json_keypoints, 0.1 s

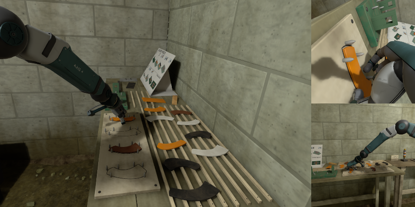R 673 -431 12, 2 -47 -88, 99 -7 7, 25, tips 15 18 106, 17 70 108, 6 46 62. Base. Camera -124 -395 425, 90 -20 -38, -20 -98 5
{"arm": {"points": [669.6, -373.7, 117.4, 650.3, -428.9, 10.2, 694.8, -432.2, 13.3], "thumb": [15.1, 18.1, 106.2], "index": [17.2, 70.0, 107.8], "middle": [6.4, 45.6, 62.1]}, "base": [0.0, 0.0, 0.000]}

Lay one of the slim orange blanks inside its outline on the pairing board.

{"arm": {"points": [670.2, -373.5, 134.0, 650.9, -429.0, 27.0, 695.5, -432.4, 30.0], "thumb": [16.2, 17.0, 105.5], "index": [16.7, 71.5, 107.8], "middle": [6.4, 45.2, 64.0]}}
